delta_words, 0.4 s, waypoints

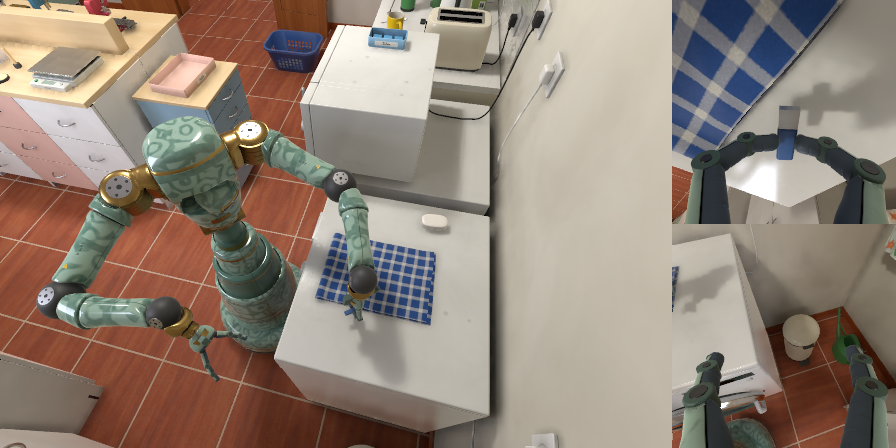R -262 782 176, 69 62 -38, -48 0 -87, 83, tips 0 -50 96, 0 49 97. L 15 894 320, -14 99 -7, 38 -1 -93, 9, tips 0 12 84, 0 -8 84. Camera 1784, -3 83 56, 100 3 0

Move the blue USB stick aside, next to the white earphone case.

R away 1i500500500 L right 83 up 6 away 145 cw 16 close 9t500496498i500506497
